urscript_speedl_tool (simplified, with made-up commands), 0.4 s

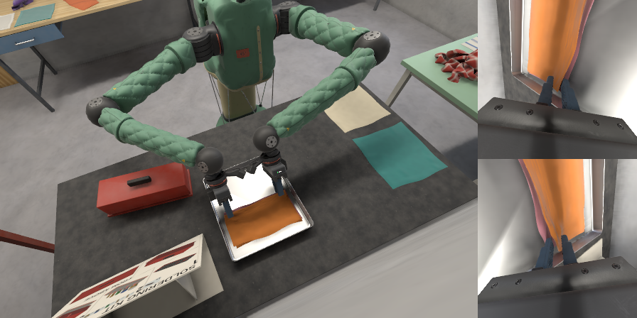R -92 766 265, 22 82 -53, 31 -57 -76, 17. L 90 766 342, 21 82 -53, -31 57 76, 17. Base. Camera 805, -6 84 53, 100 8 0

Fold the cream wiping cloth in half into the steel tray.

right: speedl(in_tool([0.001, -0.003, -0.062, 0.00, 0.00, 0.00]), a=5)
right: rq_move(215)
left: speedl(in_tool([0.000, 0.001, -0.061, 0.00, 0.00, 0.00]), a=5)
left: rq_move(215)
set_base([0.000, 0.000, 0.000])
